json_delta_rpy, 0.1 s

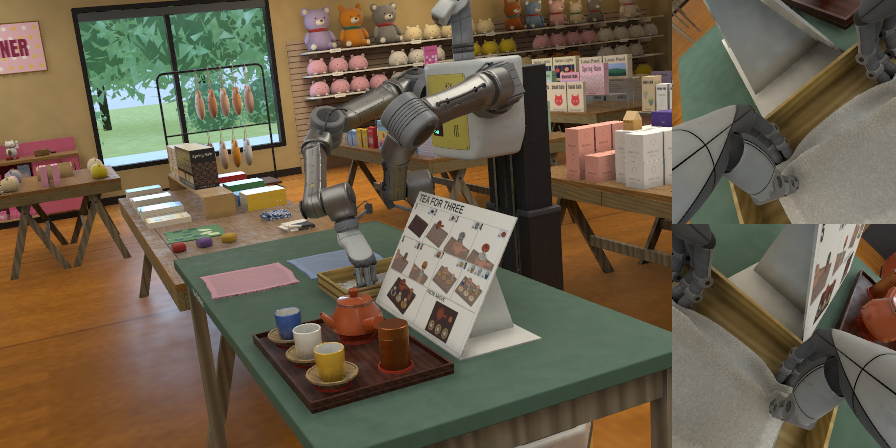R 525 191 29, 1 -30 -95, -7 95 -30, 23, tips 15 32 134, 25 69 135, 6 73 135, -11 69 131. L 339 191 30, 0 -31 -95, -7 -95 31, 24, tips 15 -32 134, 25 -70 135, 6 -74 135, -12 -69 131. Base. Camera 1191 1855 593, -34 -92 -21, -92 37 -11

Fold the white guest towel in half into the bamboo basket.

{"right": {"grip": 0.21}, "left": {"grip": 0.00, "thumb": {"thumb_x": 1.3, "thumb_y": -9.2, "thumb_z": -3.8}, "index": {"index_x": -0.5, "index_y": 4.9, "index_z": -1.7}, "middle": {"middle_x": 0.0, "middle_y": 3.0, "middle_z": -0.6}}}
